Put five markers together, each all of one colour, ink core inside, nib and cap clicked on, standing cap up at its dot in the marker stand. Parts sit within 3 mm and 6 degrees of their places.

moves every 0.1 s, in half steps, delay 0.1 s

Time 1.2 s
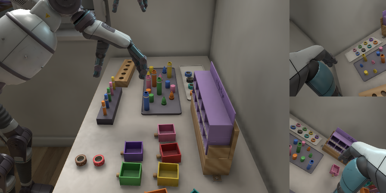C534 R476581409500600500600500497119t521486652i530630654m506630655e366581354 L480560537501600500400501503119t521513652i530370654m506370654e365567577

hold
B500499500
B501496500
B501491500
B502487500
B502482500
B503478500
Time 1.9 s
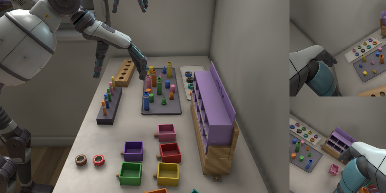C534 R477581407500600500600500497119t521486652i530630654m506630655e367581351 L481560535501600500400501503119t521513652i530370654m506370654e366567574

B504474500
B504471500
B505468500
B505465500
B505462500
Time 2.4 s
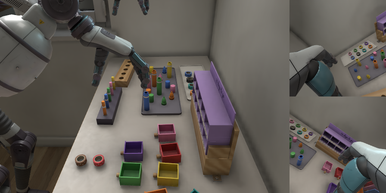C534 R478581393500600500600500497119t521486652i530630654m506630655e368581338 L482560521501600500400501503119t521513652i530370654m506370654e367567561

B505460500
B506459500
B506459500
B506459500
B506459500
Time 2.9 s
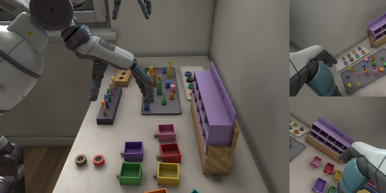C534 R480581373500600500600500497119t521486652i530630654m506630655e370581318 L484560501501600500400501503119t521513652i530370654m506370654e369567541

B506459500
B505461500
B505463500
B505465500
B505467500
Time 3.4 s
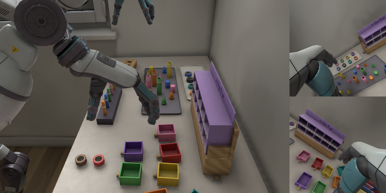C534 R482581353500600500600500497119t521486652i530630654m506630655e372581298 L486560481501600500400501503119t521513652i530370654m506370654e371567521

B504470500
B504474500
B503478500
B502482500
B502486500
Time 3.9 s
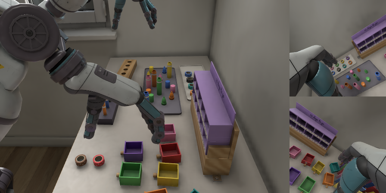C534 R484581339500600500600500497119t521486652i530630654m506630655e374581283 L488560466501600500400501503119t521513652i530370654m506370654e373567507

B502491500
B501495500
hold
hold
hold
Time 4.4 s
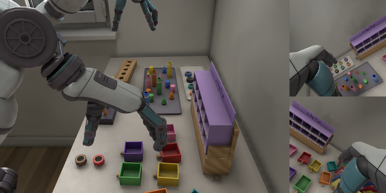C534 R485581334500600500600500497119t521486652i530630654m506630655e374581279 L489560462501600500400501503119t521513652i530370654m506370654e373567503

hold
hold
hold
hold
Li501500500m501500500
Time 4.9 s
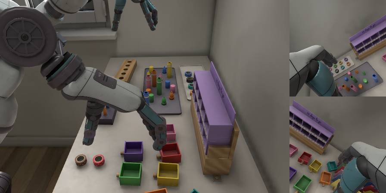C534 R484581335500600500600500497119t521486652i530630654m506630655e374581279 L488560462501600500400501503119t521513652i530370654m506370654e373567503

Li503500500m502500500
Li503500500m503500500
hold
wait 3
L501504498i501503501m500501500
L502508494t500496501i501507501m500504500
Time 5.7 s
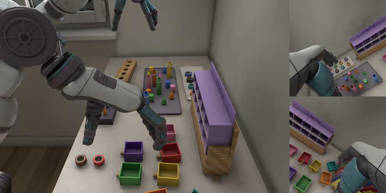C534 R484581335500600500600500497119t521486652i530630654m506630655e374581279 L488560463501600500400501503119t521514652i533371654m509370654e373567503

L504516489t500493501i500510501m500507500
L503522484t500491501i500510500m500510500
L505532479t500490500i500509499m500511500
L506538475t500490500i500510500m500511500
L508542471501500498500t500490500i500510500m500510500
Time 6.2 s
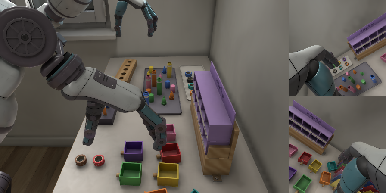C534 R484581335500600500600500497119t521486652i530630654m506630655e374581279 L489565459501600500400501503096t522501653i534387654m509383654e373569501

L508544471t500490500i500510500m500510500
L508544469t500489500i500510500m500510500
L510544470t500489500i500510500m500511500
L508544469t500489500i500511500m500511500
L508546471t500490500i500511500m500511500
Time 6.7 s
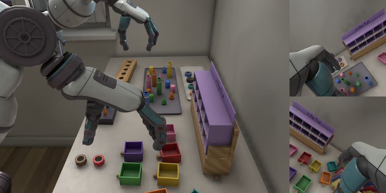C534 R484581335500600500600500497119t521486652i530630654m506630655e374581279 L492576451501600500400501503063t522485653i534403655m509400655e372573496

L508546471t500491500i500505500m500511500
L508546471499502497500t500491500i500505500m500505500
L508544469t500498500m500505500
L508544469t500497500
L508544469t500497499i500502499m500502499
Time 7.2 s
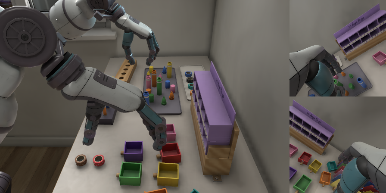C534 R484581335500600500600500497119t521486652i530630654m506630655e374581279 L494588444502600500400502504040t522474653i534413655m509413655e371578491

L508544471t501484497i499508498m500507498
L507542473t500499500i500499500m501500500
L506540475t500495499i500502500m500503499
L506534477t499506501i501496501m500497501
L507528479501500498500
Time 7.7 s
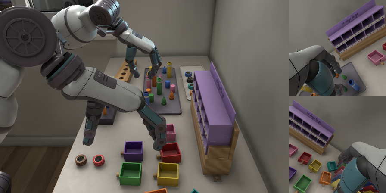C534 R484581335500600500600500497119t521486652i530630654m506630655e374581279 L496598437502600500400502504029t522466652i533417654m509417653e370582485

L505522485
L502520488
L503514492
L502510494
L501504496
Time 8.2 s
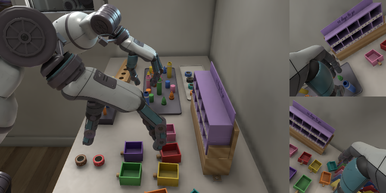C534 R484581335500600500600500497119t521486652i530630654m506630655e374581279 L497603434503600500400503504035t521470653i534414654m509414654e370583482

hold
hold
hold
L501514498t500497500i500503500m500503500
L501530496t500496500i500504500m500504500
L502550494t500499500i500501500m500501500
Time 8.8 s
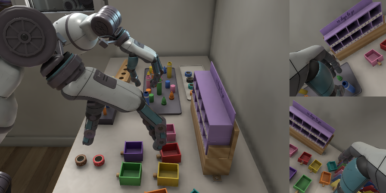C534 R484581335500600500600500497119t521486652i530630654m506630655e374581279 L497605433503600500400503504033t521469653i534416654m509416654e370584482

L501554496t500497500i499501500m500501500
L500554500t500501500i500501500m500501500
L499544502t500497500i500504500m500504500
L500528500t500497500i500504500m500505500
L500516500i500505500m500505500
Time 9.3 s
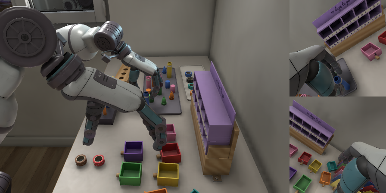C534 R484581335500600500600500497119t521486652i530630654m506630655e374581279 L498617433503600500400503504026t521466653i534419654m509420654e367586480

L500506500t500497500i500505500m500505500
Lt500497500i500505500m500505500
Lt500497500i500505500m500505500
L500500500t500501500i500505500m500501500
Lt500502500i500505500m500499500
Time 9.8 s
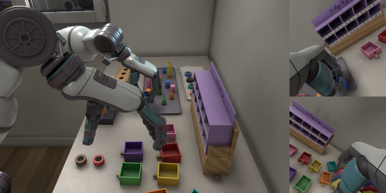C534 R484581335500600500600500497119t521486652i530630654m506630655e374581279 L498618433503600500400503504016t522462653i534427655m509426655e366587479

Li500505500
Lt500496499i500501499m500502499
Lt500492499i499501499m500505499
Lt500494499m500504499
L499490502t500495499
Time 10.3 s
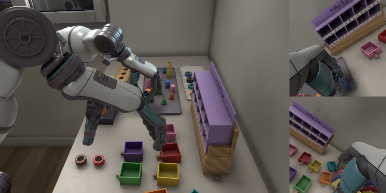C534 R484581335500600500600500497119t521486652i530630654m506630655e374581279 L498618433503600500400503504013t522462653i533430654m509426655e366587479

L496474505t500494499i500502499m500505498
L488456523t500493499i500503499
L475444549t500493498
L465442573500498500500t500491498m499507498
L456450586i499503499m499507497
